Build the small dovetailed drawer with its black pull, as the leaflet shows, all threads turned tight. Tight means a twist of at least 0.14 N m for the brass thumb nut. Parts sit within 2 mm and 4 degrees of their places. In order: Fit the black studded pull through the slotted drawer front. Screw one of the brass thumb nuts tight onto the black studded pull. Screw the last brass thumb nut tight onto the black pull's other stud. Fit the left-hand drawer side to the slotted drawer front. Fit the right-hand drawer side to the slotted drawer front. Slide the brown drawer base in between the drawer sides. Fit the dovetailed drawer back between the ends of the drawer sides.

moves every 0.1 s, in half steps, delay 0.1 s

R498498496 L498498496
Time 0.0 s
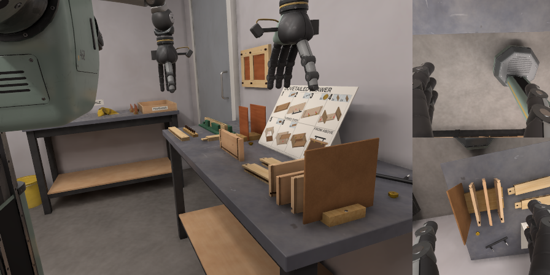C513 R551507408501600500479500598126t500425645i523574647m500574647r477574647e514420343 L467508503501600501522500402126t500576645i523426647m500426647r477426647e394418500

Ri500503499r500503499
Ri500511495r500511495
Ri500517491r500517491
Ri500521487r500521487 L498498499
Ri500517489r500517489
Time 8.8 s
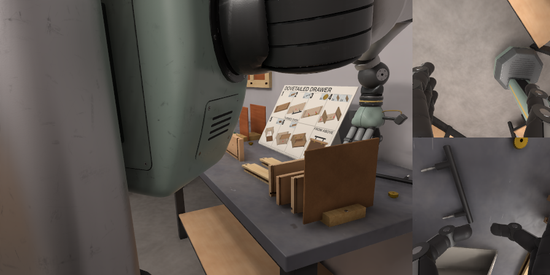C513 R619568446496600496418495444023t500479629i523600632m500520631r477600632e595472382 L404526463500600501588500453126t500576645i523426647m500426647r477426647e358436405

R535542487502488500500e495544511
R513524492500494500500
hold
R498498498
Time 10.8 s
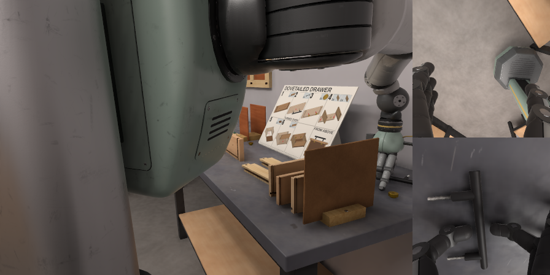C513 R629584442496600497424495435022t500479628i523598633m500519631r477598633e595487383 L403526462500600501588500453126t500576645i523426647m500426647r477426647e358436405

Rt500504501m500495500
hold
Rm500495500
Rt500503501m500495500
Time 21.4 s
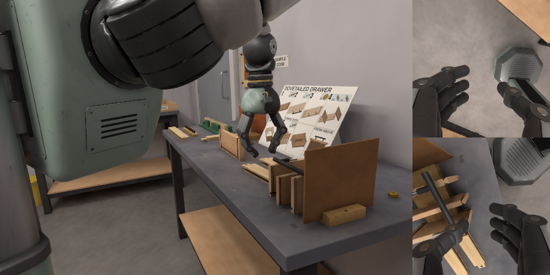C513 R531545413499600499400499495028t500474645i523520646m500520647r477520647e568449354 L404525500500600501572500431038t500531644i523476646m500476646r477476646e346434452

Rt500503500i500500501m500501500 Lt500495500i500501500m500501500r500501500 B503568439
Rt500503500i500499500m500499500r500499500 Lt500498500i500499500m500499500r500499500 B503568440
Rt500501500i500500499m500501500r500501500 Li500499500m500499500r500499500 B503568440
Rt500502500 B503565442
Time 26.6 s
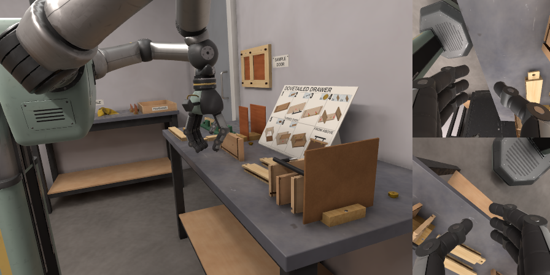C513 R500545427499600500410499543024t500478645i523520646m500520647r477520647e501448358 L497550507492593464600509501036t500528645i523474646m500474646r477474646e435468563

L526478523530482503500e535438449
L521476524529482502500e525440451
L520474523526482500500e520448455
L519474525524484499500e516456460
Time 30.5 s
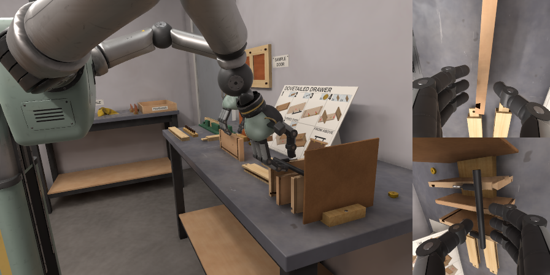C513 R546553411549586516419551473022t500480645i523519646m500520647r477519646e495464331 L525556525495600500596505529034t500527645i523475646m500475646r477475646e459459535

R509516505499500502500i500500501 L495526506t500492498i500505499m500505499r500505499
R509514502499500502500t500498501 L496522502t500499500i500501500m500501500r500501500
R506512502 L496518499t500494498i500504499m500504499r500504499
R502508501 Lt500503501i500499500m500499500r500499500
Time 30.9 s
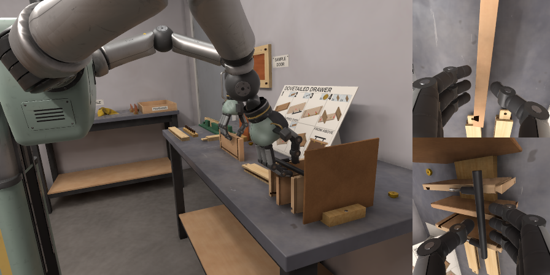C513 R549557411547587515418550473021t500480645i523520647m500519647r477518647e497465334 L525562526495600499596505529028t500523644i523477646m500477646r477477646e459462536

L497502500
Li500498501m500498501r500498501
Rt500501500i500497499m500499500r500498500 Lt500500501i500500501m500500501r500500501
Rt500504500i500494499m500495500r500495500 Lt500495500i500504500m500504500r500504500
Lt500492500i500508500m500508500r500508500
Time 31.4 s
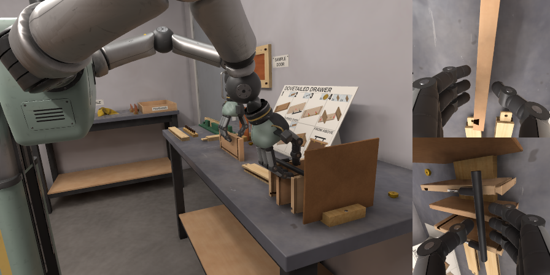C513 R549558411547587515418550473020t500480645i523519647m500519646r477518647e497466334 L525563526495600499596505529031t500525645i523476647m500476647r477476647e459463536

Rt500504500i500495500m500495500r500495500 Lt500495500
Rt500504500i500496500m500495500r500495500 Lt500494498i500503499m500503499r500503499
Rt500501500i500501500m500499500r500499500 Lt500485494i500507497m500507497r500507497
Rt500507498i500497499m500497499r500496499 Lt500476489i500512496m500512496r500512496
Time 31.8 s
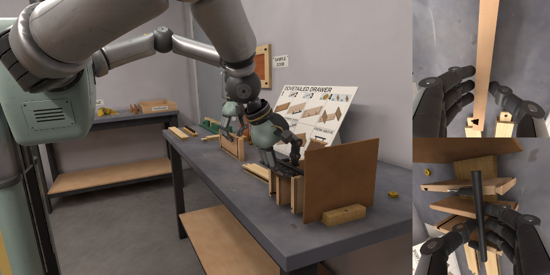C513 R549558411547587515418550473011t500484645i523513646m500513647r477513647e497466334 L525563526495600499596505529018t500519645i523483646m500483646r477483646e459463536

Rt500516493i500492497m500492497r500492497 Lt500477489i500513496m500513496r500513496
R497496500t500523487i500488495m500488494r500487494
R497494500t500521489m500488495r500488495 Li500513495
R499488502t500520490i500488495r500488495
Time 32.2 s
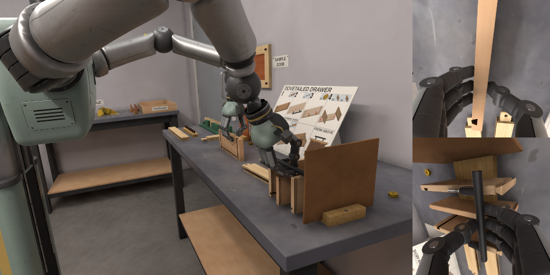C513 R549558411547587515418550473006t500487644i523512646m500512646r477511646e497466334 L525563526495600499596505529012t500515643i523485646m500485646r477485646e459463536

R499482502
R497480500m500488495r500488495
R497486500
R497492500
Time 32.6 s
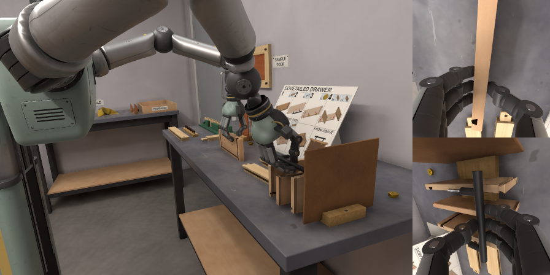C513 R549555411547587515418550473006t500488644i523512646m500511646r477511646e497465334 L525563526495600499596505529012t500515643i523485646m500485646r477485646e459463536

hold
hold
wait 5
R493484512497494500500 L496476502500502500500
R488472531493484502500 L492456501498506499500
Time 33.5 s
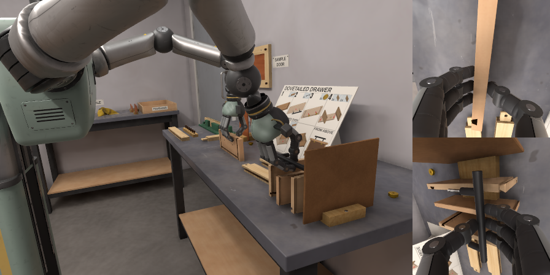C513 R549554411547587515418550473006t500488644i523512646m500511646r477511646e497465334 L525563526495600499596505529012t500515643i523485646m500485646r477485646e459463536

R479470562488470506500e521466557 L481456498497520495500
R471478586481458508500e530464585 L470470497494534495500
R467486604480450510500e532470599 L464478494491546495500e467490535
R466490611480446510500e528476606 L459482494488554493500
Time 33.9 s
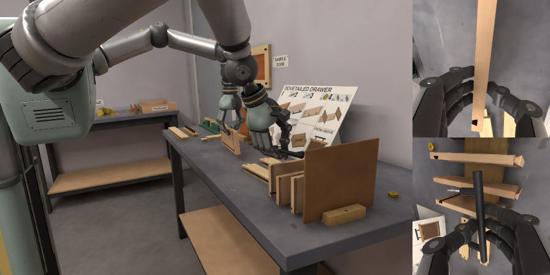C513 R545550423541590517424543452006t500488644i523512646m500511646r477511646e501458345 L522555525497600497599503514012t500515643i523485646m500485646r477485646e454457540

R466494611481444511500e523480610 L461486492489558491500
R465498612484444510500e518488610 L462488493490558490500
R465500610488444509500e513496607 L465494490491558488500e466510537
R463502608490442510500e507500605 L469496491490558487500e468516538
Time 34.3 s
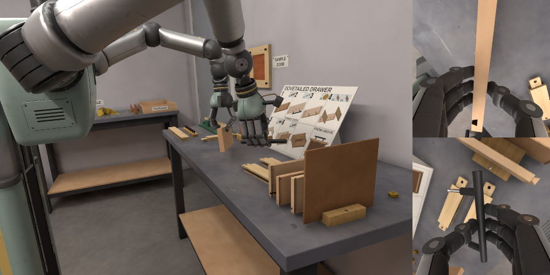C513 R539549448526595517448529420006t500488644i523512646m500511646r477511646e505454368 L514553523501599490596496473012t500515643i523485646m500485646r477485646e445454549

R464502607493440509500e501504600 L472498493491556488500
R465502607495438509500e495506600 L475498493491558485500
R463502603497438510500e488508603 L476498491492558484500e473512525
R465502600497440510500 L479498494492556484500e477522526
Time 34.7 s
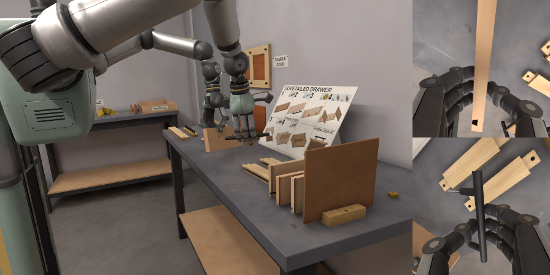C513 R531550472511598519487520403006t500488644i523512646m500511646r477511646e505454390 L508553521505598482575484435012t500515643i523485646m500485646r477485646e438456557

R468502589497446508500 L485498496494552485500
R473502580498454506500 L488498499494546485500
R476506563499468504500 L490496497495536486500
R481506546500484503500 L491496495499524492500
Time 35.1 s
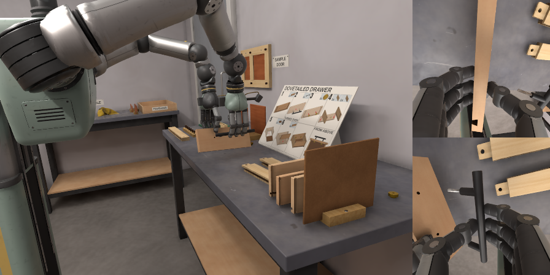C513 R524551492497599517525517405006t500488644i523512646m500511646r477511646e500455412 L505553521508596475542474413012t500515643i523485646m500485646r477485646e432459561

R490504523500494500500
R498500503t500519491i500488495 L499496494500502497500
R498498496 Lt500480490m500513495r500513495
L498496499500500500500
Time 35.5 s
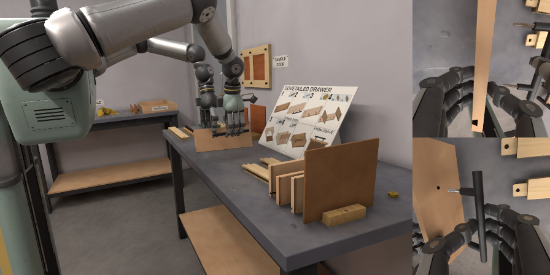C513 R521552499494599516533517407006t500488644i523512646m500511646r477511646e497458419 L504553521509596473531472409012t500515643i523485646m500485646r477485646e431459562

hold
hold
Rt500518491m500489496
hold
R499496494 L499496494
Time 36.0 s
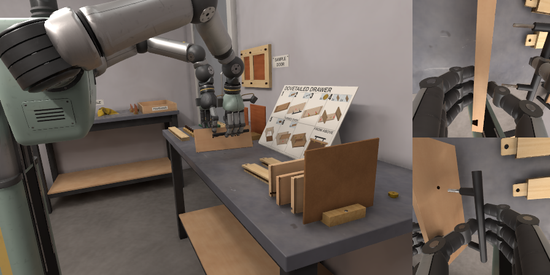C513 R521552499495599516533517407006t500487644i523511646m500511646r477511646e497457419 L504553521508596473531472409012t500515643i523485646m500485646r477485646e431459562

hold
R499498494
hold
hold
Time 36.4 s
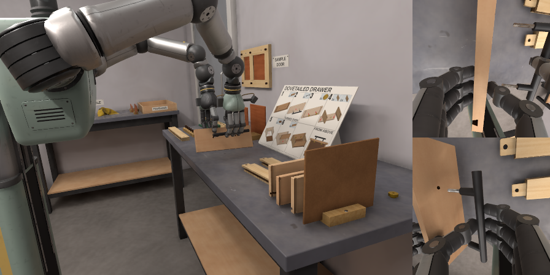C513 R522552499495599516532517407006t500487644i523511646m500511646r477511646e497457419 L504553520508596473531472409012t500515643i523485646m500485646r477485646e431459562

hold
R496500505500500503500
R496502512
R495504516499500504500
R495504516499500504500
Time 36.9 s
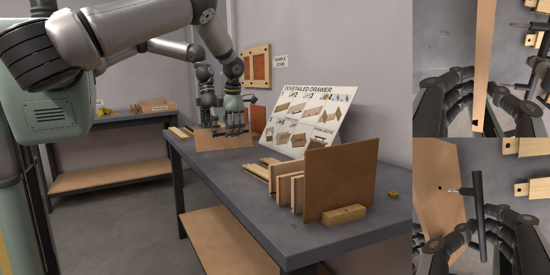C513 R521553500493598516532517407006t500487644i523511646m500511646r477511646e497458420 L504553520508596473531472409012t500515643i523485646m500485646r477485646e431459562

R495504513499500504500
R496502512500502503500t500517492m500490496r500489495
L498496496
R498498499502500501500
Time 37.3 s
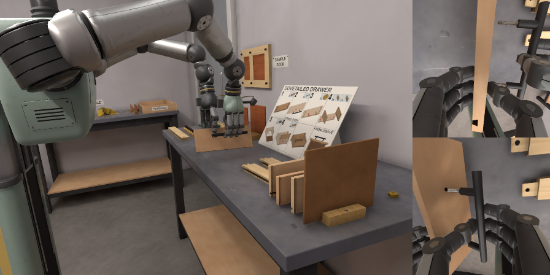C513 R521554504490598515531518407006t500487644i523511646m500511646r477511646e495461425 L504553520508596473532472409012t500515643i523485646m500485646r477485646e431459562

hold
hold
R496500499
R493502502
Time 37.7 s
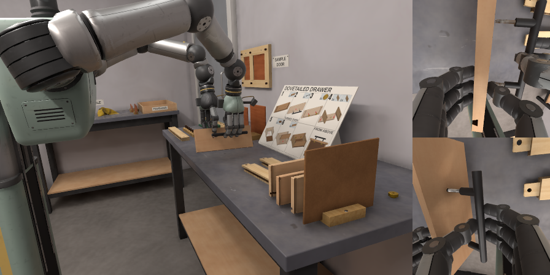C513 R521554504490598516531518407006t500487644i523511646m500511646r477511646e495461425 L504553520508596473531472409012t500515643i523485646m500485646r477485646e431459562

R493502505
R496500505
R495500503
R495500503
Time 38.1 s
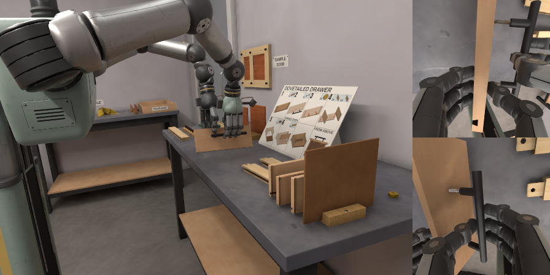C513 R520555506490598516531518407006t500487644i523511646m500511646r477511646e494462427 L504553520508596473531472409012t500515643i523485646m500485646r477485646e431459562

R496500502
hold
hold
hold
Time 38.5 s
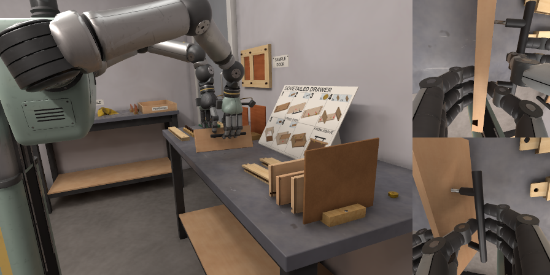C513 R520556507490598516531518407006t500487644i523511646m500511646r477511646e494463428 L504553520508596473532472409012t500515643i523485646m500485646r477485646e431459562

R496498502
R494500508
R491502511
R493502512
R494502511
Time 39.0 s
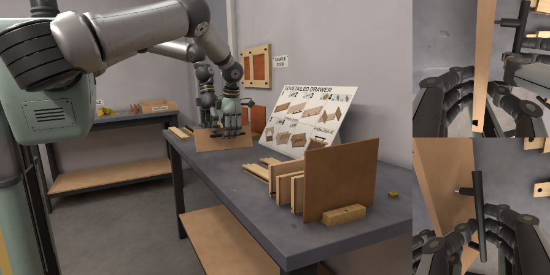C513 R519556509490598516531518407006t500487644i523511646m500511646r477511646e493464430 L504553520508596473531472409012t500515643i523485646m500485646r477485646e431459562

R494502508
hold
R497498498
hold
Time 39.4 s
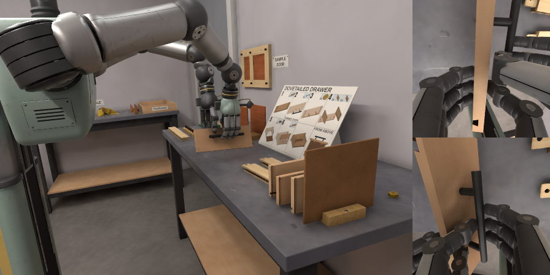C513 R518557511490598516531518407006t500487644i523511646m500511646r477511646e491465432 L504553520508596473532472409012t500515643i523485646m500485646r477485646e431459562

hold
R497498498t500509497i500494498m500495498r500495498 Lt500480491i500514494m500513494
Rt500499500i500499500m500499500r500499500
Ri500501500m500501500r500501500
hold
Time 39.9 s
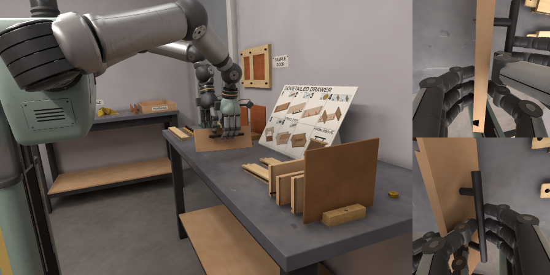C513 R518557511490598516531518407007t500486644i523512646m500512646r477512646e491465432 L504553520508596473532472409012t500515644i523485646m500485645r477486645e431459562

Rt500500499i500501500m500501500r500501500
Rt500499500i500501500m500501500
Rt500497499i500502499m500502499r500502499
Rt500498500i500502499m500502499
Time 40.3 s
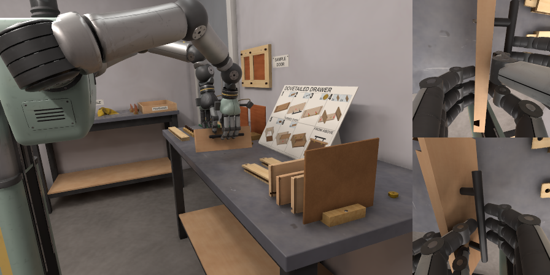C513 R518557511490598516531518407011t500485644i523514646m500514647r477513647e491465432 L504553520508596473532472409012t500516644i523485646m500486645r477486645e431459562

Rt500499500r500502499 Li500513495m500512496r500510496
hold
hold
Rm500499500r500499500
